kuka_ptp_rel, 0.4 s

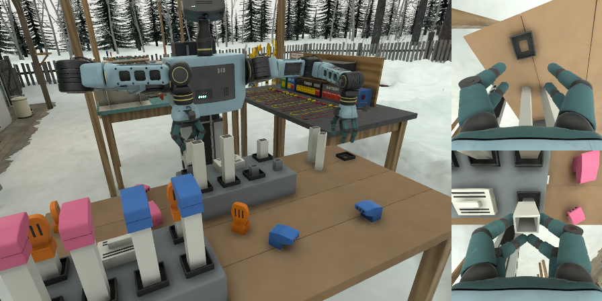R joints 111 60 -101 135 -77 88 -17, 335 -174 187, 0 0 -100, 1 -100 0, 28, tips 19 -22 131, 19 22 131, -19 7 127, -19 -6 127. L joints 109 97 -113 111 -93 87 -3, 368 459 105, -1 -1 -100, 95 -30 -1, 64, tips 19 40 131, 19 -40 131, -19 -40 131, -19 40 131. Torso joints 651. Base. Camera 1124 -363 505, -85 34 -40, 39 92 -4

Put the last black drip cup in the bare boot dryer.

R: PTP_REL {A1 0.28, A2 0.06, A3 -0.27, A4 0.07, A5 0.06, A6 -0.11, A7 -0.04}
R: GRIP(12.7)
R: SET_thumb({thumb_x 0.0, thumb_y -2.3, thumb_z 1.2})
R: SET_index({index_x 0.0, index_y 4.1, index_z 1.1})
R: SET_middle({middle_x 0.0, middle_y 3.9, middle_z 0.6})
R: SET_ring({ring_x 0.0, ring_y -4.0, ring_z 0.6})
L: PTP_REL {A1 -2.60, A2 -0.91, A3 -3.79, A4 -4.96, A5 -0.42, A6 -7.03, A7 5.81}
L: GRIP(63.6)
